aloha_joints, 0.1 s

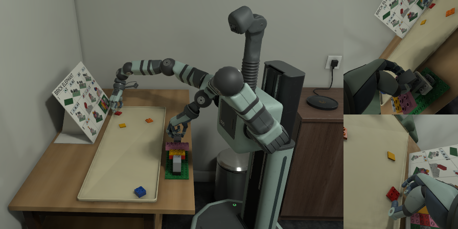R joints 114 55 32 40 38 -68 -126, 520 -529 805, -1 0 -100, 64 77 0, 27, tips 13 12 91, 13 67 92, 5 37 63, -8 34 55. L joints 142 6 85 133 67 -2 24, 334 -42 905, 0 -1 -100, -95 32 -1, 26, tips 13 -20 104, 20 -58 105, 6 -58 105, -8 -36 47. Torso joints 572. Base. Camera 674 980 1586, -26 -84 -48, -96 29 0
[2.475, 0.100, 1.477, 2.322, 1.176, -0.032, 0.417, 0.32, 0.013, -0.020, 0.104, 0.020, -0.058, 0.105, 0.006, -0.058, 0.105, -0.008, -0.036, 0.047, 1.997, 0.960, 0.557, 0.702, 0.658, -1.179, -2.196, 0.34, 0.013, 0.012, 0.091, 0.013, 0.067, 0.092, 0.005, 0.037, 0.063, -0.008, 0.034, 0.055, 0.572, 0.000, 0.000, 0.000]

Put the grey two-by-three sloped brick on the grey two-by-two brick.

[2.467, 0.087, 1.465, 2.317, 1.176, -0.019, 0.426, 0.14, 0.016, -0.047, 0.094, 0.018, -0.043, 0.100, 0.005, -0.045, 0.099, -0.008, -0.036, 0.047, 1.997, 0.959, 0.557, 0.701, 0.657, -1.179, -2.196, 0.34, 0.013, 0.012, 0.091, 0.013, 0.067, 0.092, 0.005, 0.037, 0.063, -0.008, 0.034, 0.055, 0.572, 0.000, 0.000, 0.000]
